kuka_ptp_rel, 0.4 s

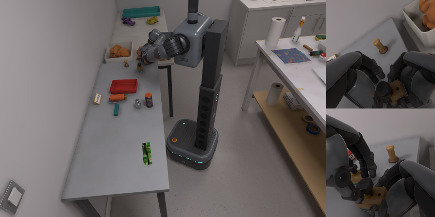R joints 25 40 -24 75 108 -71 -16, 538 -152 909, -50 65 -57, 79 61 0, 34, tips 17 17 124, 25 68 125, 6 68 124, -14 43 56. L joints 59 -6 -70 68 22 -110 121, 525 -138 953, -1 0 -100, -70 -72 1, 41, tips 17 -18 124, 26 -75 125, 6 -75 124, -13 -40 67. Torso joints 745. Base. Camera -394 1221 1873, 36 -62 -69, -89 -45 -6

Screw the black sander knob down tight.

R: PTP_REL {A1 0.03, A2 -0.07, A3 -0.02, A4 -0.16, A5 -0.01, A6 -0.01, A7 -0.11}
R: GRIP(19.1)
L: PTP_REL {A1 2.11, A2 2.37, A3 -3.16, A4 2.39, A5 3.81, A6 1.84, A7 0.47}
L: GRIP(27.3)
L: SET_thumb({thumb_x -0.1, thumb_y -7.1, thumb_z 0.0})
L: SET_index({index_x -0.5, index_y 8.2, index_z -0.7})
L: SET_middle({middle_x 0.0, middle_y 7.4, middle_z 0.1})
